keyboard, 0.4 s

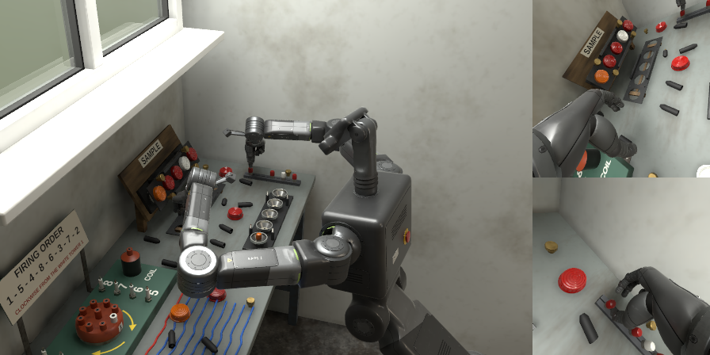R -38 1063 1924, 0 100 0, -1 0 100, 29, tips 15 25 124, 24 68 125, 6 69 125, -10 41 66, -21 39 60. L -202 978 1398, 0 100 0, 53 0 -85, 74, tips 15 -2 124, 24 -91 125, 6 -91 125, -10 -40 66, -21 -39 60. Base. Camera 1132, 1 51 86, 100 -2 0

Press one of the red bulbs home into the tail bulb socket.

R> f1 e1
